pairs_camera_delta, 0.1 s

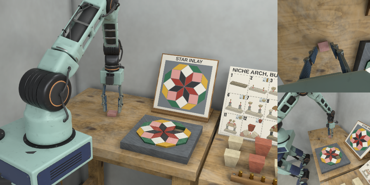R -121 68 1465, -2 93 37, 98 9 -16, 56. Base. Camera 652, 2 -93 -37

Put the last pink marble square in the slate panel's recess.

position x=+0 y=+4 z=+1 rotation rx=+0.1 ry=+0.0 rz=+0.0 grip=-18 | base forward=+0 left=+0 turn_left=+0.0
